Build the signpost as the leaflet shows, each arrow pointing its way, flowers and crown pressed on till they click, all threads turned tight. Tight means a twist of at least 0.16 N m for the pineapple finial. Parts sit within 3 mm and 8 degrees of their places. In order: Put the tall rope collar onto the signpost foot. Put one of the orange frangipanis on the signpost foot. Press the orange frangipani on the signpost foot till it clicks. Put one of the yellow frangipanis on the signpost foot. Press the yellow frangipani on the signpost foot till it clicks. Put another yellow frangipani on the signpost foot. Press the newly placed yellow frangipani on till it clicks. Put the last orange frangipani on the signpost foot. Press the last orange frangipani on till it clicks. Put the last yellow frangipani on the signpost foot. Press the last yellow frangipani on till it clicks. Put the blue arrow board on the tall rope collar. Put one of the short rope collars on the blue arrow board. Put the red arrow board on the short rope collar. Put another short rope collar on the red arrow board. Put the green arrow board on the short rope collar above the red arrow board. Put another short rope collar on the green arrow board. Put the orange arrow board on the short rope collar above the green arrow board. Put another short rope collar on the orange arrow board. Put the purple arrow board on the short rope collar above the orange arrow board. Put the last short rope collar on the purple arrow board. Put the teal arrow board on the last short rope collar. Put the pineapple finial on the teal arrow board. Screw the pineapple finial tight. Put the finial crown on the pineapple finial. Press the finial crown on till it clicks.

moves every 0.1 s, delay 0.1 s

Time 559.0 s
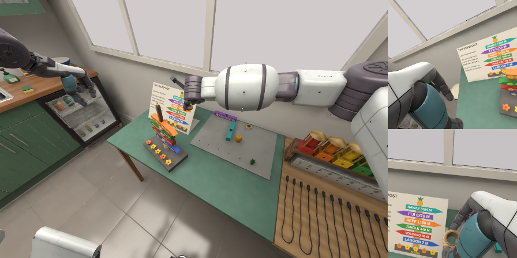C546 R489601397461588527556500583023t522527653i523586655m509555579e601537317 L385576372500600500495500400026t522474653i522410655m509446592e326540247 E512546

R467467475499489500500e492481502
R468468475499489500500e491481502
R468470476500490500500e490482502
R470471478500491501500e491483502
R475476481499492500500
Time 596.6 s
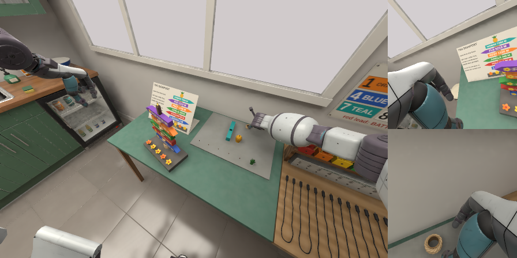C546 R614670424487588546597501526034t521520653i522595655m509555593e628574294 L386577372500600500495500400026t522474653i522410655m509446592e326540247 E512546

R499500499500501500500
hold
hold
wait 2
R500500501
R501500501
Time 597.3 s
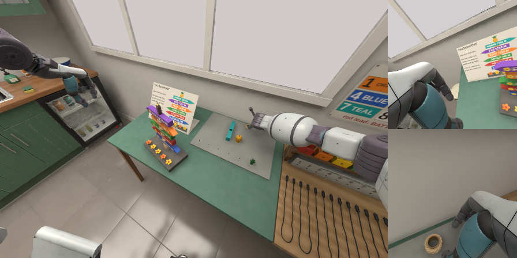C546 R614670424488588546597501525034t521520653i522595655m509555593e628574294 L386577372500600500495500400026t522474653i522410655m509446592e326540247 E512546

hold
hold
hold
R497501507
R494503515
R491509522
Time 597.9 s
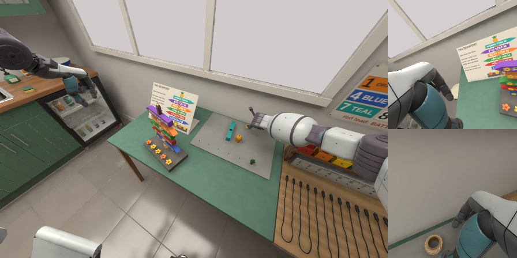C546 R613670427487588546597501525034t521520653i522595655m509555593e625575296 L386577372500600500495500400026t522474653i522410655m509446592e326540248 E512546

R489514525e471510520
R492517519e474510516
R496515510
R499509503
R500503500
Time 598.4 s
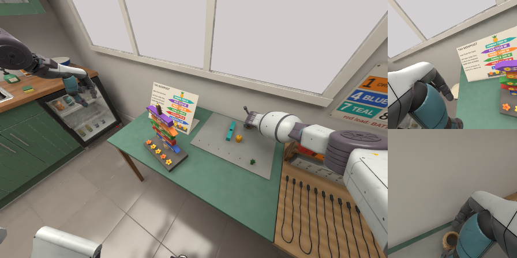C546 R609677435487588546597501525034t521520653i522595655m509555593e614580302 L386577372500600500495500400026t522474653i522410655m509446592e326540247 E512546

hold
hold
hold
hold
R500501500t500503500i500496500
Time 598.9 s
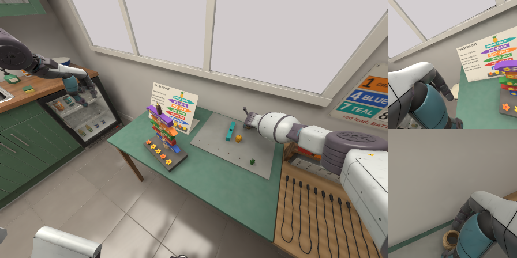C546 R609678435487588546597501525034t521520653i522595655m509555593e614581303 L386577372500600500495500400026t522474653i522410655m509446592e326540247 E512546

R500502500t500505500i500495500
R500502499i500495500
R499502500t500504500i501495500
Rt500503500i501495500
Rt500503500i501495500
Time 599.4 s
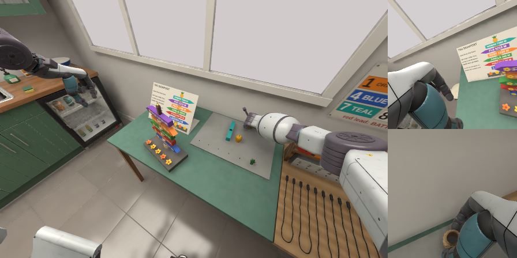C546 R609679436487588546597501525026t522525653i522589655m509555593e613581303 L386577372500600500495500400026t522474653i522410655m509446592e326540247 E512546

Rt500499500i500499500
Rt500505499i500495499m500500499
R500499500t501510498i501490498m500499496
R500492500t501514497i502487497
R499482499t501513498m500500496
R494470497500498500500t501514498i502486497m500500496e515481496
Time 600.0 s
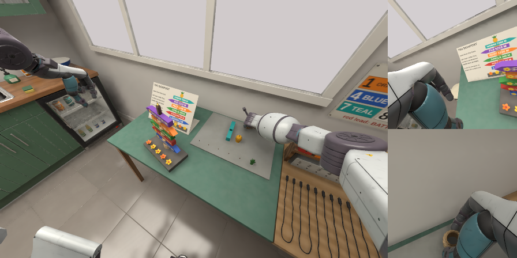C546 R609677435488588546597501525023t522527653i523586655m509554590e614581302 L386577372500600500495500400026t522474653i522410655m509446592e326540247 E512546

R487464494500497500500m500500496e518476495
R474464490500495500500m500500496e518477494
R463471485499493500500m500500496e517482493
R457473484499491500500e514483494
R456473483500491501500m500500496e511483495
